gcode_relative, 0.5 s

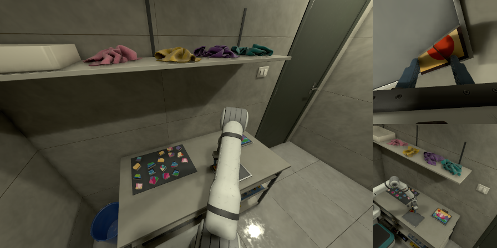R 480 -359 33, 0 0 -100, 32 95 0, 53. Base. Camera 5 115 824, 76 -32 -56, -39 -92 0

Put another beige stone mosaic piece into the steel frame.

G91 G1 X0.3 Y0.0 Z-0.5 A0.0 B0.0 C0.0 S68.3
